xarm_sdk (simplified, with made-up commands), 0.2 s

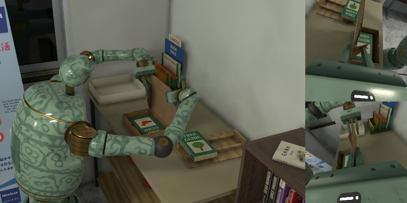R 641 -8 1034, 0 94 -34, 100 0 1, 2. L 633 173 992, -1 -77 -64, -100 2 0, 34. Base. Camera -211 -1496 1877, 41 79 -46, 89 -45 2
right.set_servo_cartesian([641.3, -7.8, 1033.7, 178.4, -70.4, 91.7])
right.set_gripper_position(17)
left.set_servo_cartesian([632.9, 173.1, 992.5, -179.7, -50.2, -91.2])
left.set_gripper_position(262)
base.move(0.0, 0.0, 0.0)

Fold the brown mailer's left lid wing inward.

right.set_servo_cartesian([640.8, -6.1, 1033.8, 178.3, -70.5, 91.6])
right.set_gripper_position(1)
left.set_servo_cartesian([640.7, 153.2, 993.7, -179.7, -50.3, -91.0])
left.set_gripper_position(261)
